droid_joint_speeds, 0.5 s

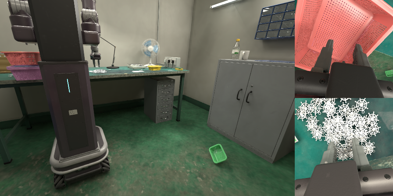R joints 8 26 63 86 4 -12 3, 409 -244 821, 28 -6 -96, -27 -96 -2, 34. L joints 11 11 16 129 0 24 0, 328 241 1013, -1 0 -100, 19 -98 0, 43. Torso joints 767. Base. Camera -1107 -64 963, 84 -43 -32, -45 -89 2

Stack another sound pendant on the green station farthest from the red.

[-0.23, 0.20, -0.33, -0.03, 0.23, 0.29, -0.33, 0.70, 0.00, 0.00, 0.00, 0.00, 0.00, 0.00, 0.00, 0.54, 0.000, 0.000, 0.000, 0.000]
